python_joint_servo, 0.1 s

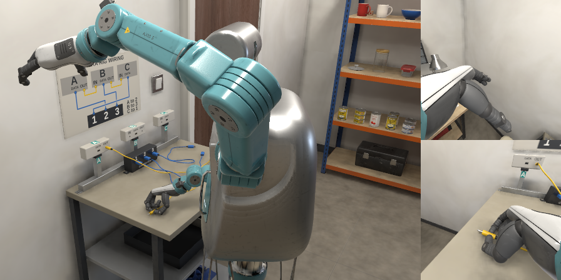R joints -24 18 -2 113 15 -32 49, 365 -235 -3, 30 51 -81, 88 -47 4, 0, tips 19 35 106, 19 55 108, 7 44 65. L joints 8 133 32 110 116 -47 95, 450 221 649, 41 -65 -64, -85 -52 -1, 96, tips 15 12 123, 21 -106 124, 4 -106 125. Torso joints 389. Base. Camera 56 1023 860, 7 -92 -39, -100 -8 2
right.servo_j([-0.413, 0.308, -0.040, 1.969, 0.259, -0.560, 0.848])
right.gripper.move(0.000)
right.move_thumb(0.019, 0.035, 0.106)
right.move_index(0.019, 0.055, 0.108)
right.move_middle(0.007, 0.044, 0.065)
left.servo_j([0.146, 2.317, 0.565, 1.928, 2.020, -0.822, 1.663])
left.gripper.move(0.096)
left.move_thumb(0.015, 0.012, 0.123)
left.move_index(0.021, -0.106, 0.124)
left.move_middle(0.004, -0.106, 0.125)
torso.move(0.389)
base.move(0.000, 0.000, 0.000)

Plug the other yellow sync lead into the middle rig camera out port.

right.servo_j([-0.368, 0.349, -0.016, 1.992, 0.299, -0.627, 0.864])
right.move_thumb(0.019, 0.047, 0.099)
right.move_index(0.022, 0.044, 0.101)
right.move_middle(0.007, 0.045, 0.063)
